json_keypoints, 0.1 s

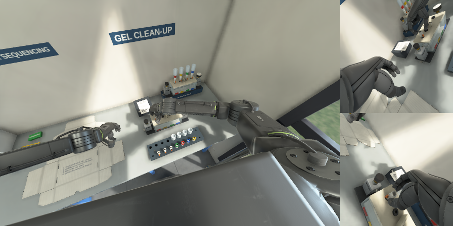R 505 -20 944, 3 4 -100, 82 57 5, 27, tips 13 19 104, 19 58 105, 5 60 105, -9 35 49, -19 35 44. L 417 196 983, 1 1 -100, -95 31 -1, 34, tips 13 -16 104, 20 -62 105, 5 -62 105, -9 -34 55, -18 -33 50. Base. Head -14 56. Camera 124 -16 1531, 54 -14 -83, -24 -97 0
{"right": {"points": [500.8, -25.0, 1063.7, 485.2, -33.3, 942.7, 524.0, -6.6, 945.1], "thumb": [12.5, 19.5, 104.2], "index": [19.2, 58.3, 104.6], "middle": [5.1, 60.0, 105.4], "ring": [-8.8, 34.7, 48.5], "little": [-18.7, 34.6, 43.8]}, "left": {"points": [416.1, 194.9, 1102.7, 391.7, 204.3, 982.6, 442.7, 187.6, 982.9], "thumb": [12.8, -16.1, 104.5], "index": [19.9, -62.4, 105.2], "middle": [4.9, -62.4, 104.8], "ring": [-8.5, -34.3, 55.2], "little": [-18.2, -33.0, 50.2]}, "base": [0.0, 0.0, 0.000], "head": [-0.244, 0.978]}

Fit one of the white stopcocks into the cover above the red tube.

{"right": {"points": [454.4, -17.9, 1063.1, 436.6, -28.4, 942.3, 476.5, 1.2, 944.1], "thumb": [12.6, 18.8, 104.2], "index": [19.2, 61.3, 105.6], "middle": [5.1, 59.0, 105.4], "ring": [-8.9, 34.6, 51.9], "little": [-17.7, 32.6, 48.8]}, "left": {"points": [415.1, 194.8, 1102.8, 390.7, 204.2, 982.7, 441.9, 187.6, 983.0], "thumb": [12.6, -16.2, 104.5], "index": [19.8, -61.7, 105.2], "middle": [4.5, -62.0, 104.7], "little": [-17.9, -33.0, 50.3]}, "base": [-0.1, 0.0, 0.000]}
